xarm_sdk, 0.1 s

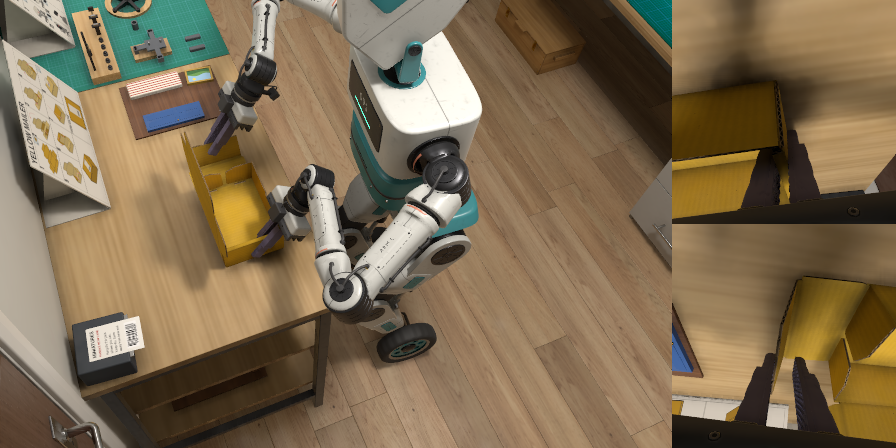R 471 -198 72, 57 9 -82, -10 99 5, 22. L 432 108 30, 60 6 -80, -10 99 0, 9. Base. Camera 552 903 1424, -20 -49 -85, -95 31 5
right.set_servo_cartesian([471.0, -198.4, 71.6, 176.8, 35.2, -176.3])
right.set_gripper_position(146)
left.set_servo_cartesian([432.0, 108.1, 30.0, 179.9, 37.0, -174.3])
left.set_gripper_position(58)
base.move(0.0, 0.0, 0.0)

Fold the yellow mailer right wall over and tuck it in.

right.set_servo_cartesian([471.3, -194.5, 62.8, 176.1, 34.9, -176.8])
right.set_gripper_position(47)
left.set_servo_cartesian([432.1, 108.9, 21.1, 179.8, 36.8, -174.3])
left.set_gripper_position(0)
base.move(0.1, -0.2, 0.0)
